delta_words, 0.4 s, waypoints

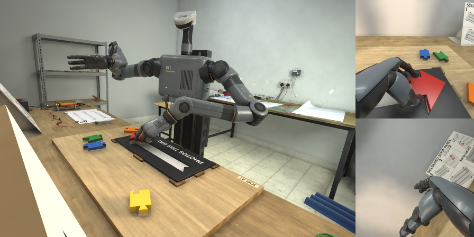R -414 -5 900, 3 2 -100, -99 14 -2, 96, tips 17 -13 122, 29 106 124, 6 107 125, -18 107 121. L -127 303 786, -42 78 46, 64 -10 76, 29, tips 16 -14 124, 26 -73 125, 6 -45 63, -13 -42 57. Base. Camera 1209, 2 26 97, 100 -6 0

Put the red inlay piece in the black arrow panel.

R right 0 L down 3 tipaway 2 tipleft 1 close 15t504482497i499518496m500500501r500501500 B500500500
